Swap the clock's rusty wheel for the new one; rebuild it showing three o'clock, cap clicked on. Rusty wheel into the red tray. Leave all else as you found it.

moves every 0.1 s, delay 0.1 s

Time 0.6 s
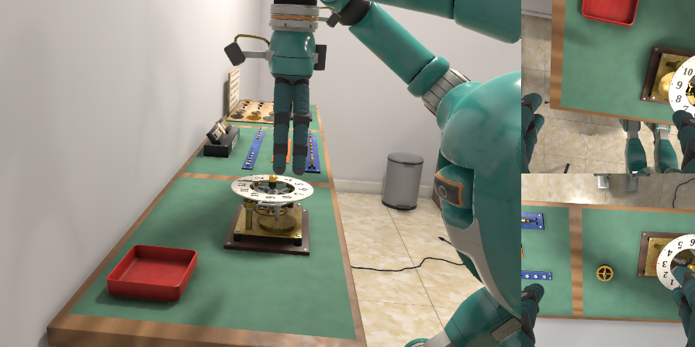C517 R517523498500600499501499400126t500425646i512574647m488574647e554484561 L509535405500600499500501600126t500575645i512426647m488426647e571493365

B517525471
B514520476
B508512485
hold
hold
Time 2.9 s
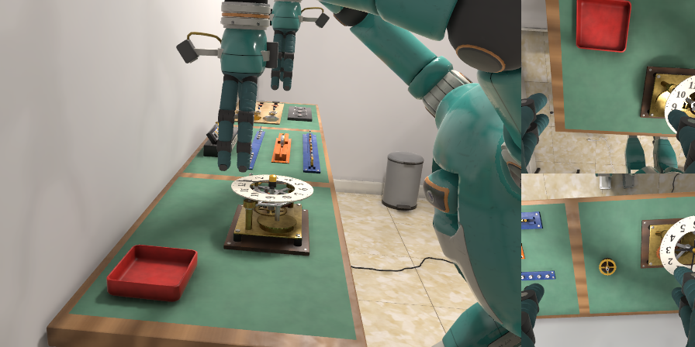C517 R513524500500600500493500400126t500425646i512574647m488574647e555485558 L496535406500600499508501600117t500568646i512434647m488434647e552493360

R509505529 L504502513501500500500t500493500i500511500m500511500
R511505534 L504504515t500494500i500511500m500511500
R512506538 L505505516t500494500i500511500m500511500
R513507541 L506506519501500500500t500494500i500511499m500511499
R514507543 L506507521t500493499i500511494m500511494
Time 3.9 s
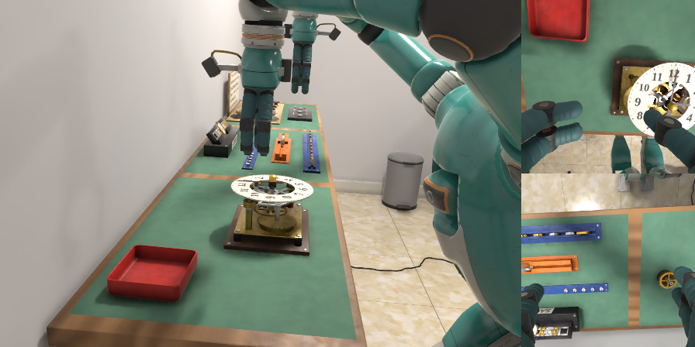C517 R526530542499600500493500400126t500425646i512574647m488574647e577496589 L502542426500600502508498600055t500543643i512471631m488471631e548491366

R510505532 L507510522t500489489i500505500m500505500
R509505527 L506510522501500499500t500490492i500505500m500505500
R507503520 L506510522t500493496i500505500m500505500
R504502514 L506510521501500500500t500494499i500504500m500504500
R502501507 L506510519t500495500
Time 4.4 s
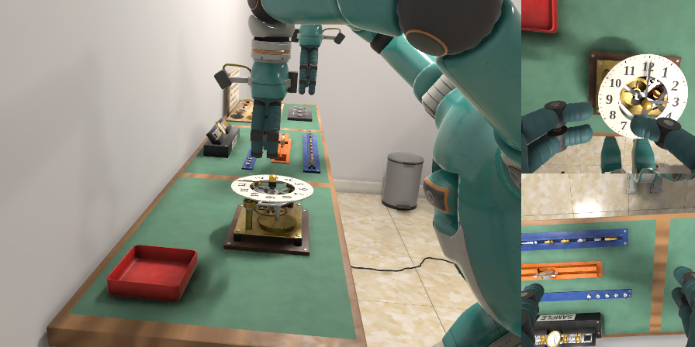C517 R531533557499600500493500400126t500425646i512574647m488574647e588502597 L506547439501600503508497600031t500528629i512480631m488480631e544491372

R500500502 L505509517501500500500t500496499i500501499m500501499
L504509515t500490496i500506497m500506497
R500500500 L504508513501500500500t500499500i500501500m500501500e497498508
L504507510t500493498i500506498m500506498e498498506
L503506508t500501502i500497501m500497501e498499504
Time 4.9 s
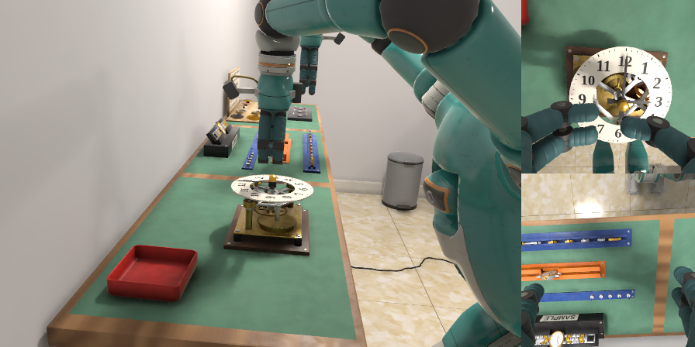C517 R531533558500600500493500400126t500425646i512574647m488574647e589503597 L508552447500600505508495600019t500520628i512484629m488484629e541491377

L501505505i500497501m500497501
L500504503
hold
hold
hold
L501506502t500499500i500501500m500501500
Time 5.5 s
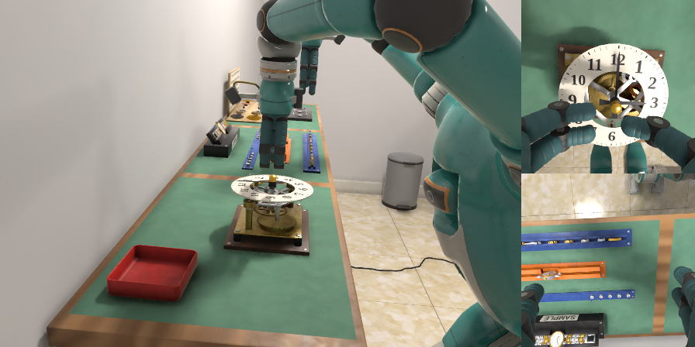C517 R531533558500600500493500400126t500425646i512574647m488574647e589503597 L509554449500600505508495600022t500520629i512481630m488481630e540491379

L502512505501501500500
L502515507
L501515507
L501515504
L500514501
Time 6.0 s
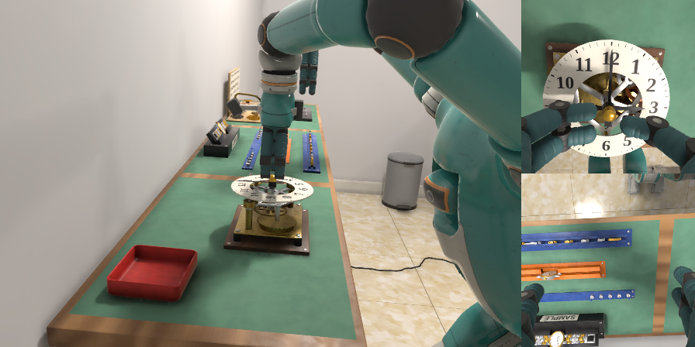C517 R531533558500600500493500400126t500425646i512574647m488574647e589503597 L509560452500600506509494599020t500519629i512482630m488482630e538493380

L500509500
L500503500
hold
hold
Lt500496500i500504500m500504500
L499501499
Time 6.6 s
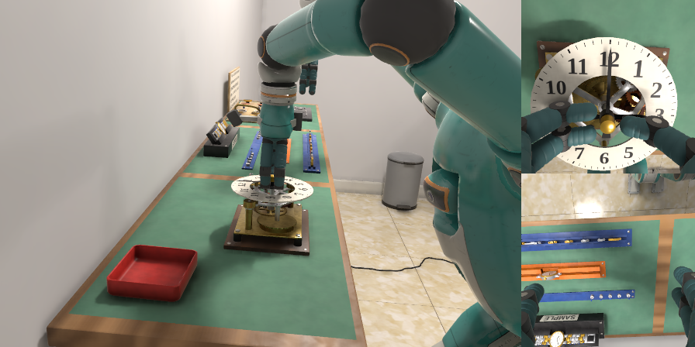C517 R531533558500600500493500400126t500425646i512574647m488574647e589503597 L509564452500600506509494599020t500519629i512482630m488482630e537494381

Lt500496500i500504500m500504500
Lt500497500i500504500m500504500
Lt500497500i500504500m500504500
Lt500502500i500504500m500504500
L500500500i500504500m500504500
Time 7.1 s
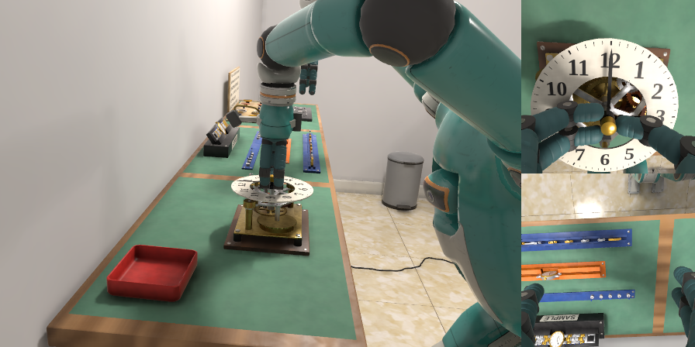C517 R531533558500600500493500400126t500425646i512574647m488574647e589503597 L509564452500600506509494599009t500514629i512489630m488489630e537494380

Li500504500m500504500
Li500504500m500504500
L500499500i500505500m500505500
L500496501t500497499i500500499m500500499
L500492501t500495499i500501499m500501499
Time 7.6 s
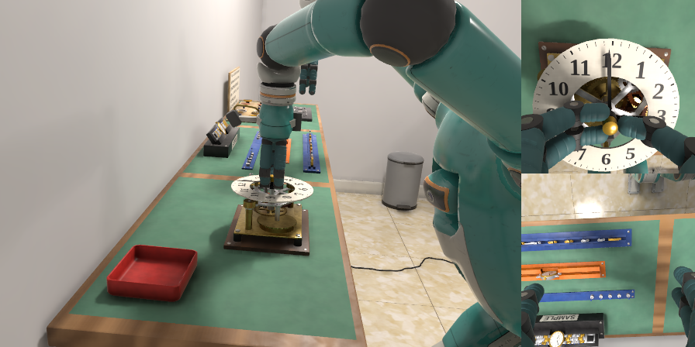C517 R531533558500600500493500400126t500425646i512574647m488574647e589503597 L509564452500600506509494599006t500517629i512493631m488493631e537494380

L500490501
L500487500t500495498i500504497m500504497
L500485499t500495498i500505497m500505497
L500490500e504494501
Lt500495498i500505498m500505498
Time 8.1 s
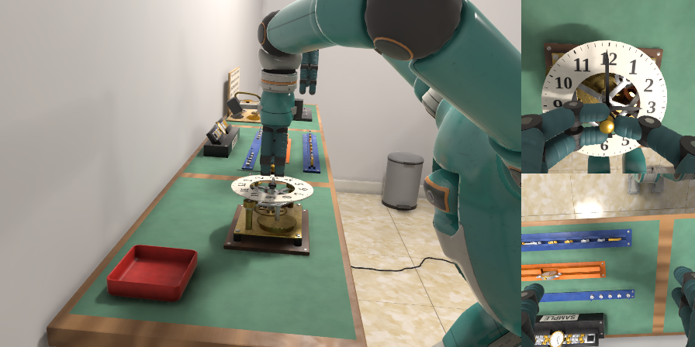C517 R531533558499600500493500400126t500425646i512574647m488574647e589503597 L509558452500600506509494599003t500513629i512493631m488493631e538493380

L500499500
Lt500497499i500504498m500503498
Li500503498
hold
L500499500
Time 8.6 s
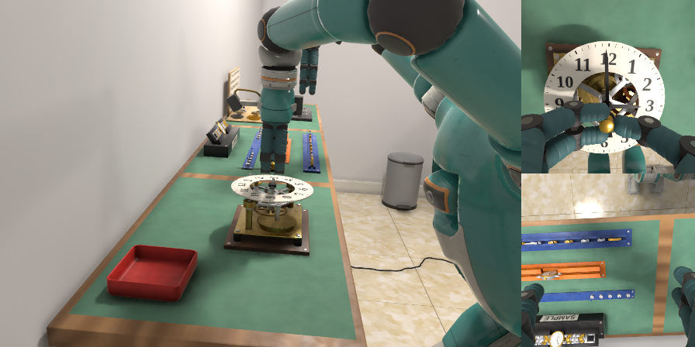C517 R531533558499600500493500400126t500425646i512574647m488574647e589503597 L509557452500600506509494599003t500513629i512493631m488493631e539492381

L501498501500501500500
L504496506500507500500
L508496513500515500500
L514499524500525500500
L519503532500535500500
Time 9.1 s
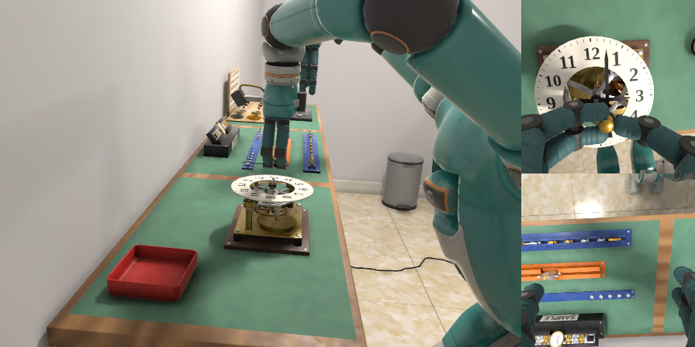C517 R531533558500600500493500400126t500425646i512574647m488574647e589503597 L512556456501600506525494597003t500513629i512493631m488493631e538491382

L523508537500541501500e488503529
L525513539500544501500e487506534
L525519540501545500500e486511537
L524526539501544500500e486516538
L521534534501539500500e487519536
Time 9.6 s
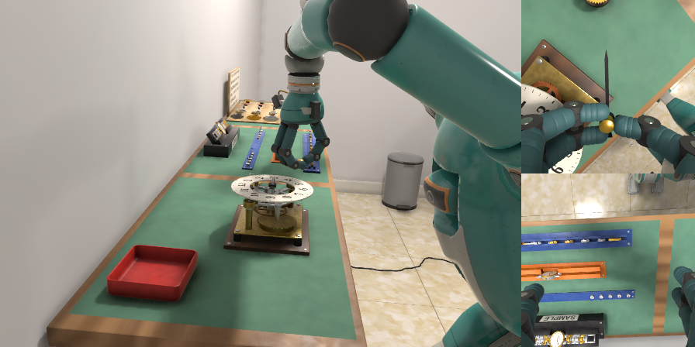C517 R531533558500600500493500400126t500425646i512574647m488574647e589503597 L524563477504600503587495549003t500513629i512493631m488493631e531495399

L517539527500530500500
L510537517501518500500
L505532508501509500500
L502523502
L500516500
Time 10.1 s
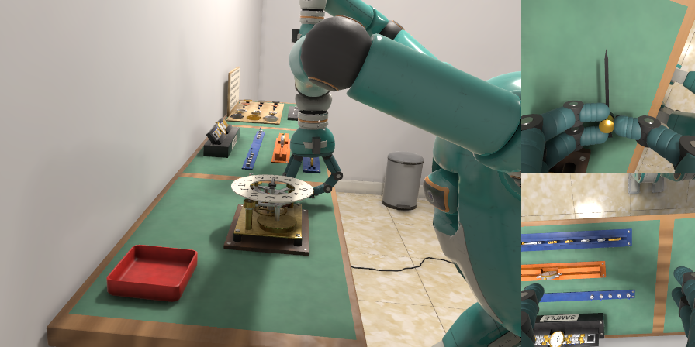C517 R531533558500600500493500400126t500425646i512574647m488574647e589503597 L531582487505600501599495510003t500513629i512493631m488493631e525506414

L500508500500500500500
hold
hold
Lt500498499m500502499
Lt500499500i500501500m500501500
Lt500501500i500499500m500499500
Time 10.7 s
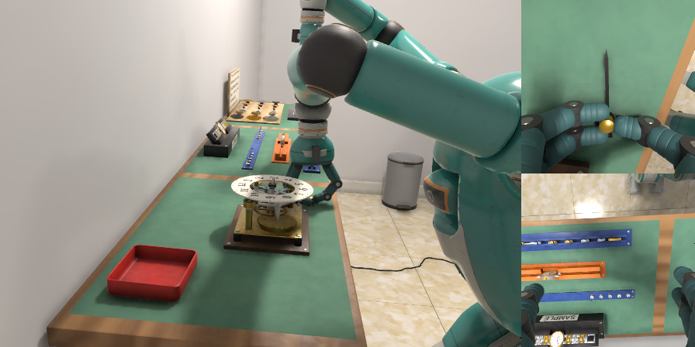C517 R531533558500600500493500400126t500425646i512574647m488574647e589503597 L531585487505600501599495510003t500513629i512493631m488493631e524508414

Lt500502500i500498500m500498500
Lt500504500i500496500m500496500
Lt500505500i500495500m500495500
Lt500507500i500489500m500489500
Lt500504500i500492499
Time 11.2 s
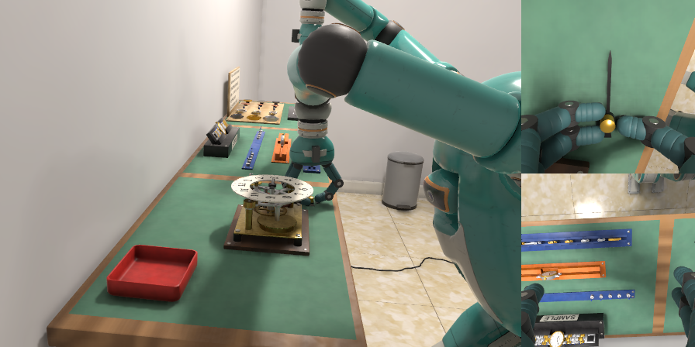C517 R531533558500600500493500400126t500425646i512574647m488574647e589503597 L531585487505600501599495510012t500517629i512488631m488488631e524508414

Lm500494499
Li500498500m500498500
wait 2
L500499500500500501500
L500497503500500505500
L500496505499500508500
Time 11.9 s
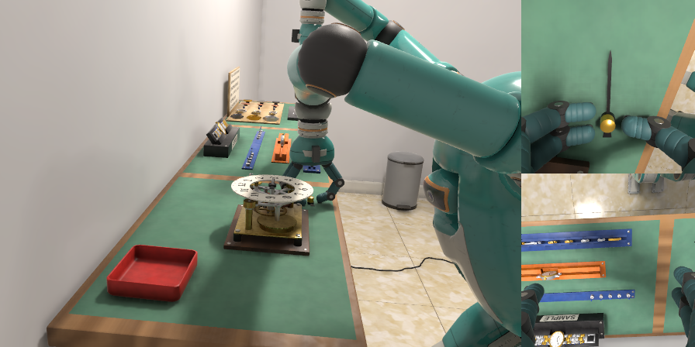C517 R531533558500600500493500400126t500425646i512574647m488574647e589503597 L531585487505600501599495510023t500521629i512481631m488481631e524508414

L500497504499500506500
hold
L500500500
hold
Lt500495500i500504500m500504500
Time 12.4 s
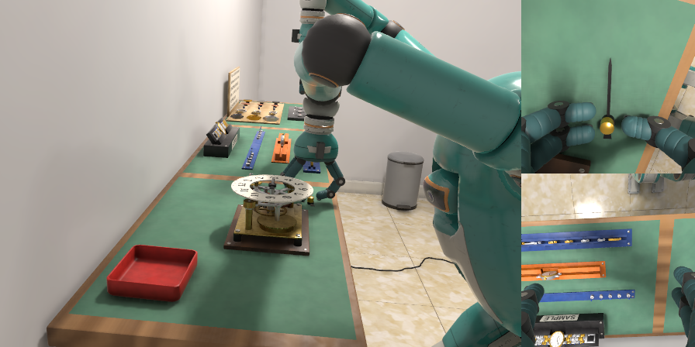C517 R531533558500600500493500400126t500425646i512574647m488574647e589503597 L531584488497600500599503510023t500521629i512481631m488481631e526505417

L500499500t500494500i500505500m500505500
L500499500i500505500m500505500
L500499501t500497500i500505500m500505500
Lt500498501i500505500m500505500
Lt500497500i500505500m500505500
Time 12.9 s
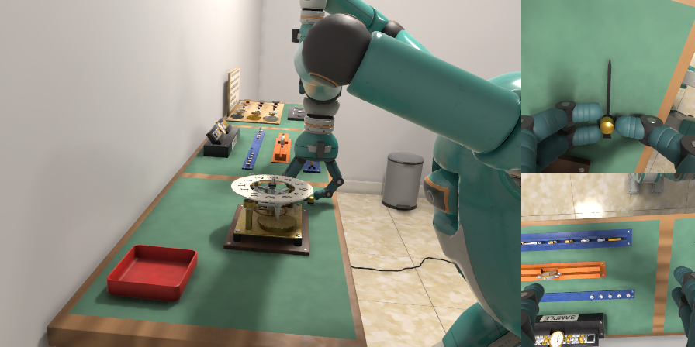C517 R531533558500600500493500400126t500425646i512574647m488574647e589503597 L531583489497600500599503510010t500515629i512487631m488487631e526505417

Lt500496500i500505500m500505500
Lt500501500i500505500m500501500
Lt500500499i500500499m500501499
Lt500498498i500501499m500503498
L500500500t500496498i500501499m500503498
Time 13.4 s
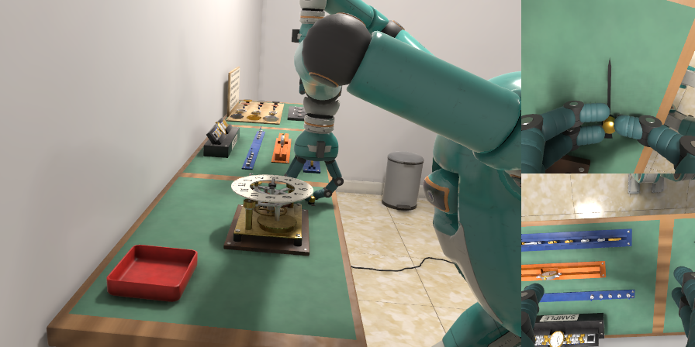C517 R531533558500600500493500400126t500425646i512574647m488574647e589503597 L531583489497600500599503510006t500514630i512493630m488490631e526505417

L500496500
L499491499m500504498
L492486499
L482481500500499500500m500505498
L469477500500498500500e503493497
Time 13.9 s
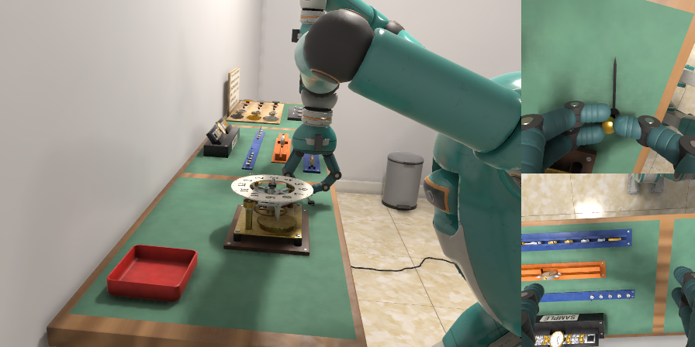C517 R531533558499600500493500400126t500425646i512574647m488574647e589503597 L528579488497600500599503511004t500513630i512494630m488489631e526503416

L459478500499497500500
L455485500499497501500
L456495500500497501500
L464509499500498500500
L474520500499499500500
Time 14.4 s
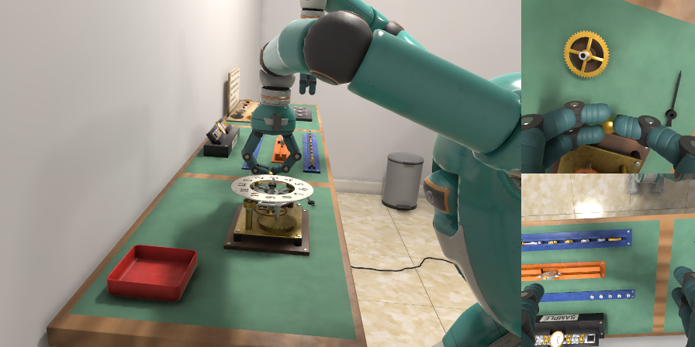C517 R531533558499600500493500400126t500425646i512574647m488574647e589503597 L506571489497600500599503516004t500513630i512494630m488489631e526504417

L485526500
L493527501500499501500
L498522500e498507501
L500515500
L501507500
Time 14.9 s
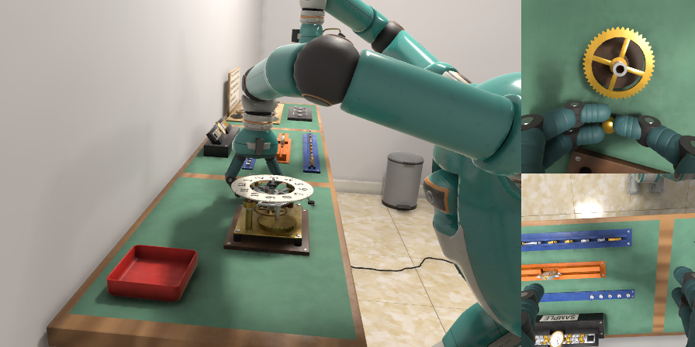C517 R531533558499600500493500400126t500425646i512574647m488574647e589503597 L500584489497600499598503517004t500513630i512494630m488490631e524512419

L501503500
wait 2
Lt500498499m500503499
L500501500t500499500m500501500
Lt500502500i500498500m500498500
Lt500503500i500497500m500497500
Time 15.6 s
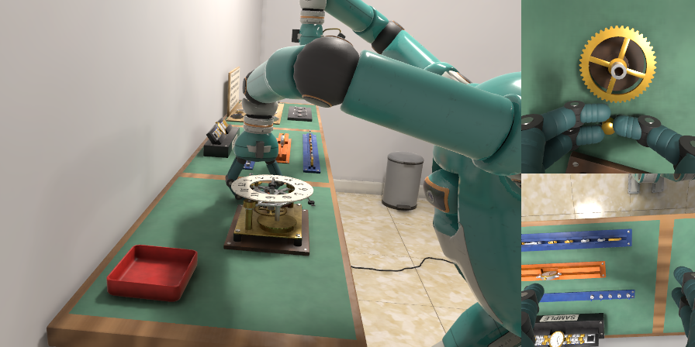C517 R531533558500600500493500400126t500425646i512574647m488574647e589503597 L500585489496600499598504517004t500513629i512494630m488489631e524512419

Lt500505500i500495500m500496500
Lt500508500i500489501m500492500
Lt500505500m500494500
Lt500502500m500496499
hold
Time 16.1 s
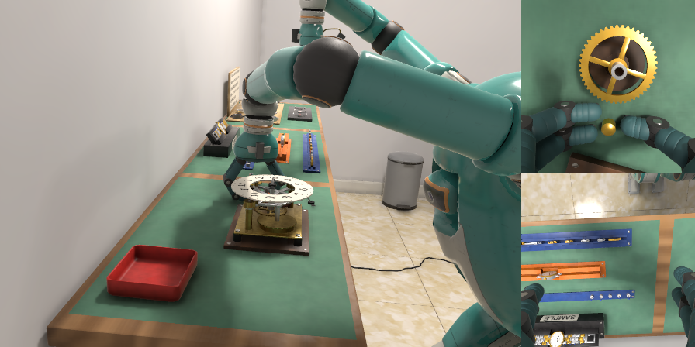C517 R531533558500600500493500400126t500425646i512574647m488574647e589503597 L500585489497600499598504517020t500521629i512484630m488482631e523512419

hold
L500496500i500499500
L500490500
L500481498
L501472496500501500500
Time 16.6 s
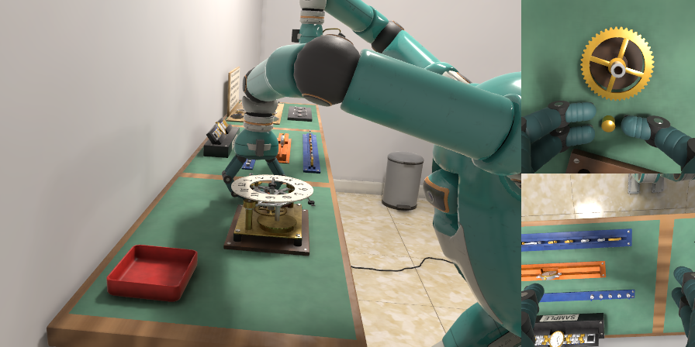C517 R531533558500600500493500400126t500425646i512574647m488574647e589503597 L501583489497600499598504517022t500520629i512481631m488481630e524511419

L503465489500503500500
L505461479500504500500
L507464467500506500500
L511469456500509500500e510481454
L513478448500511500500e512487446
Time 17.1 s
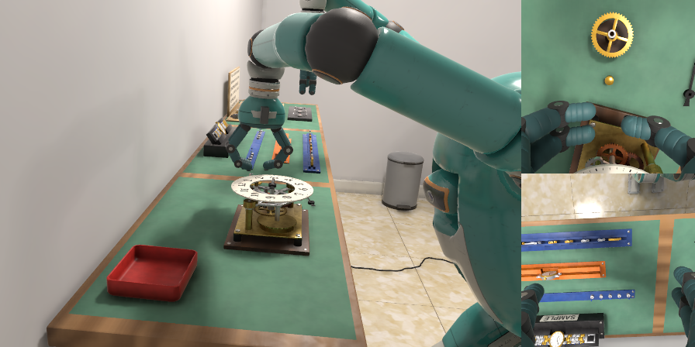C517 R531533558500600500493500400126t500425646i512574647m488574647e589503597 L503565479496600499599504511022t500520629i512481631m488481630e526502408

L513489445501511499500e514495444
L512500451500510499500
L509509465500507500500
L505514480499504500500
L502515492
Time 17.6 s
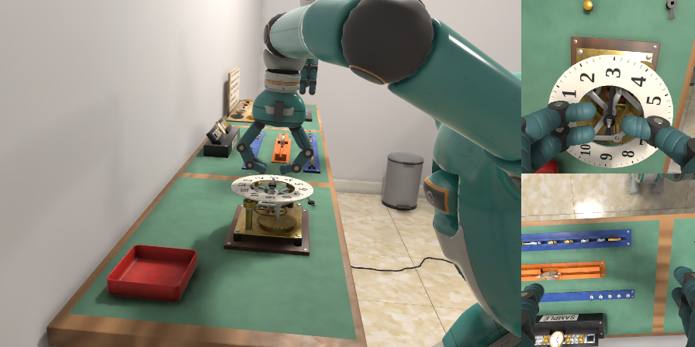C517 R531533558499600500493500400126t500425646i512574647m488574647e589503597 L509560454496600501600504492022t500520629i512481631m488481630e533500382

L500511499500500499500
hold
hold
hold
Lt500495500i500504500m500504500
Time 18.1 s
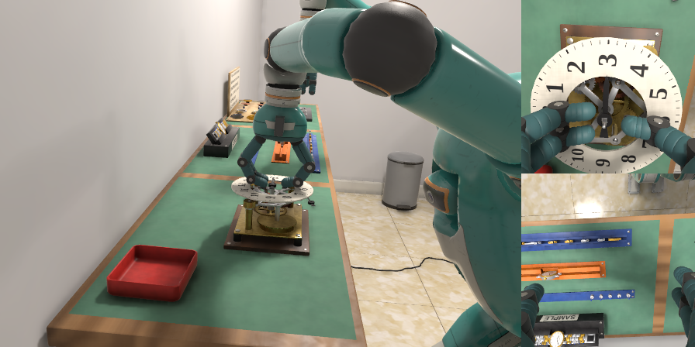C517 R531533558500600500493500400126t500425646i512574647m488574647e589503597 L510565452497600501600503491022t500520629i512481631m488481630e533502380

Li500505500m500505500
Lt500495500i500505500m500505500
Lt500497500i500505500m500505500
Lt500497500i500505500m500505500
Lt500497500i500505500m500505500
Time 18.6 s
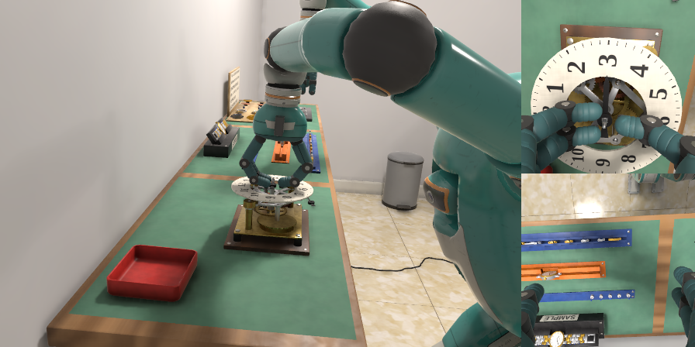C517 R531533558500600500493500400126t500425646i512574647m488574647e589503597 L510565452497600501600503491010t500514630i512487631m488487630e533502380

Lt500497500i500505500m500505500
Lt500496500i500501500m500501500
Lt500496500m500499500
L501501500t500500499i500502499m500502499
Lt500499498i500505498m500504498
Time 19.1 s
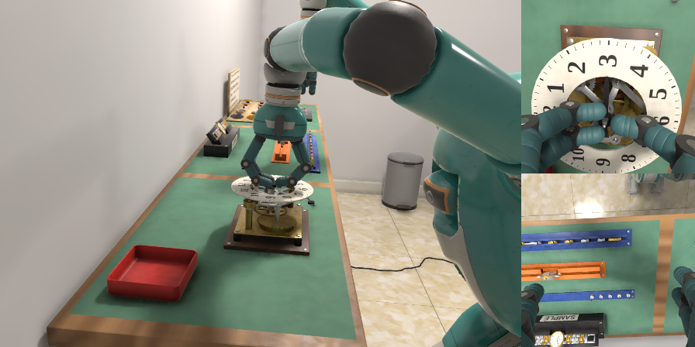C517 R531533558500600500493500400126t500425646i512574647m488574647e589503597 L510565452497600501600503491004t500510630i512490631m488489631e533502380

hold
L501500500i500504498
L501496500
L501491500
L501487500
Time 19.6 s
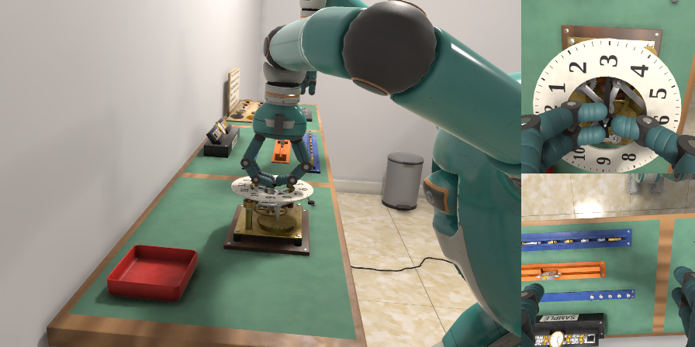C517 R531533558500600500493500400126t500425646i512574647m488574647e589503597 L510564452497600501600503491003t500511629i512491631m488490631e533502380

L500485498
L498485491500496500500
L496488482500490500500e510493487
L494497467499482500500e514496477
L493505453499475500500e518502467
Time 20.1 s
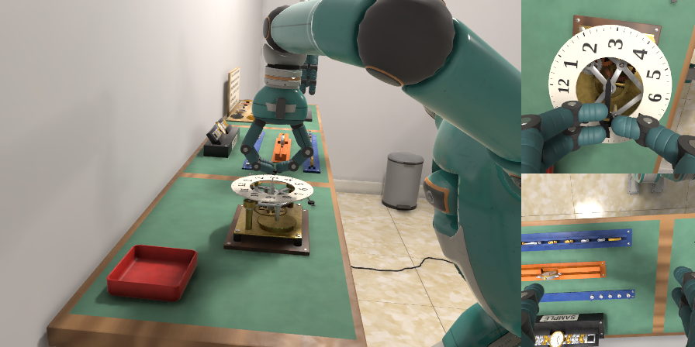C517 R531533558499600500493500400126t500425646i512574647m488574647e589503597 L509557446497600501600503502003t500512629i512492631m488491631e536499377

L491512446500471500500
L491518443500469500500
L491521443499469500500
L491522444499470500500
L491523445499470499500e522511474
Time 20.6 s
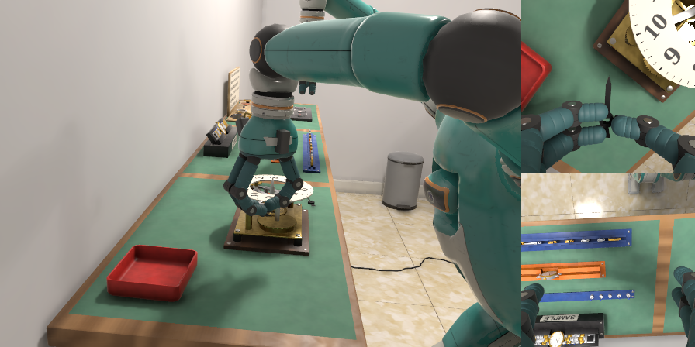C517 R531533558500600500493500400126t500425646i512574647m488574647e589503597 L504565416497600498583503555003t500512629i512492631m488491631e547504357

L491524445499470499500e521510478
L491525446499471500500e520511480
L492525451499474500500e517510484
L494522461499479500500
L496519473500486500500
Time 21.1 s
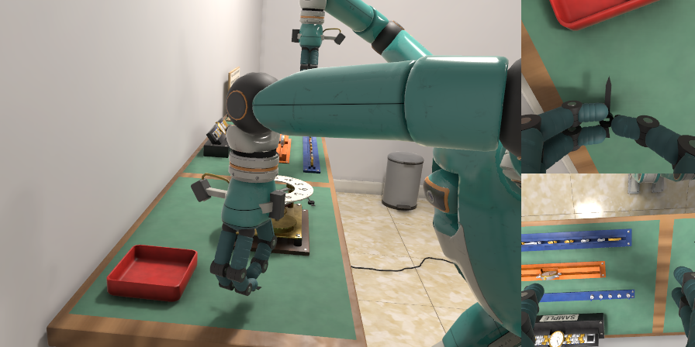C517 R531533558500600500493500400126t500425646i512574647m488574647e589503597 L500579387500600497544503590003t500512629i512492631m488491631e558510345

L498517486500493500500
L499514496
L500507500499500501500
hold
L500501500500500500500
